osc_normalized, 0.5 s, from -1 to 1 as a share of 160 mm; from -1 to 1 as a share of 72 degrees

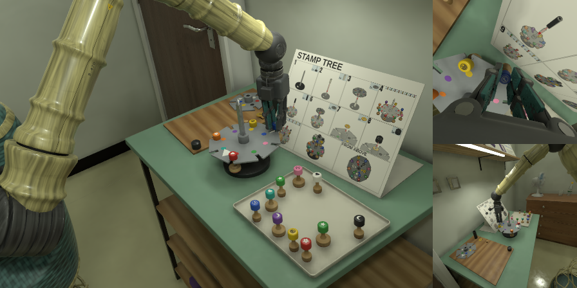R 801 -212 113, -1 0 -100, 29 -96 -1, 20. Base. Camera -14 -983 779, 51 67 -54, 73 -67 -15

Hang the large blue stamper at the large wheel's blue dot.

[-0.111, 0.038, -0.029, 0.000, 0.000, 0.000, 1.00, 0.000, 0.000, 0.000]
